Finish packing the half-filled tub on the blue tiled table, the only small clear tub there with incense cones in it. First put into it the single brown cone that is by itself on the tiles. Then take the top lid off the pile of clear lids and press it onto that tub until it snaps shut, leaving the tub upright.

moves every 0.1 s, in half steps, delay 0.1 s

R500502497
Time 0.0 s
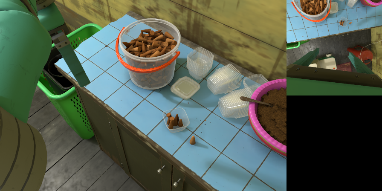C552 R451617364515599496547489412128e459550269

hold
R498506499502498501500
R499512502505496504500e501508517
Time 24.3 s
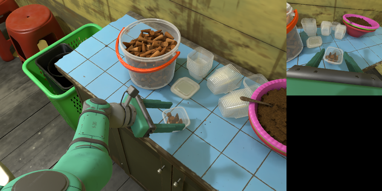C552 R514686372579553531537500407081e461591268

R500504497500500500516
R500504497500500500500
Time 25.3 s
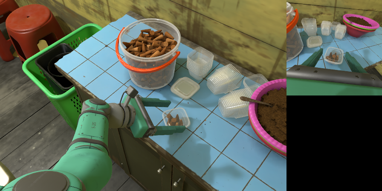C552 R514685372579553531537500407097e461591268

R465450482500500500505e504464498
R449438476e502456494
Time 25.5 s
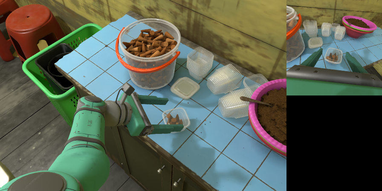C552 R511680370579553531537500407105e462588266

R437434471500500500504e502454491
R437438471e501458493
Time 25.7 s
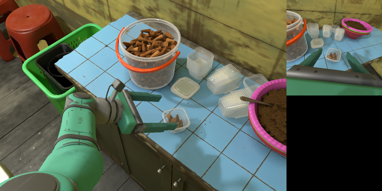C552 R505673368579553531537499407109e462583264

R446444474e501466498
R459460480e500476506
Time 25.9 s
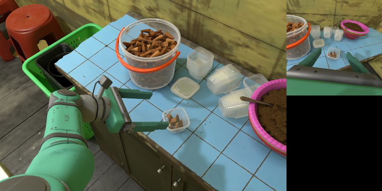C552 R498666365579553532538500407109e462578261

R475474486
R487490494
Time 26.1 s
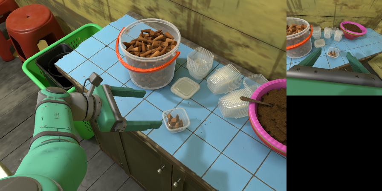C552 R494662364579553531537499407109e462575259

hold
R500502497
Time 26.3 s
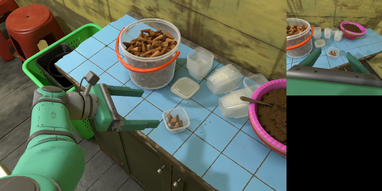C552 R493661363579553531537499407109e462574259

hold
hold
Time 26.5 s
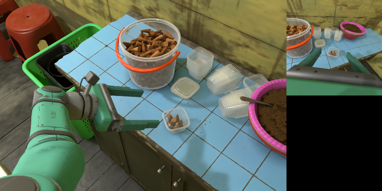C552 R493661363579553531537499407109e462574259

hold
hold
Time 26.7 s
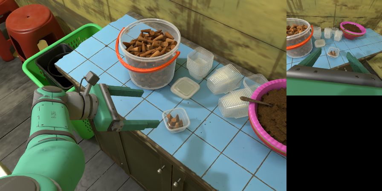C552 R493661363579553531537499407109e462574259

hold
hold
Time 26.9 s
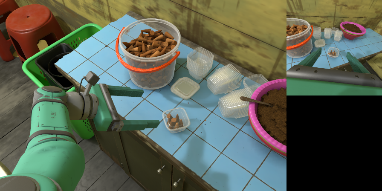C552 R493661363579553531537499407109e462574259

hold
hold
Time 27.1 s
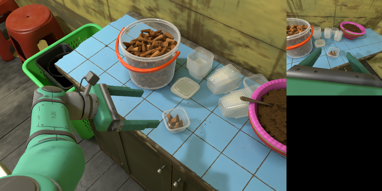C552 R493661363579553531537499407109e462574259

done
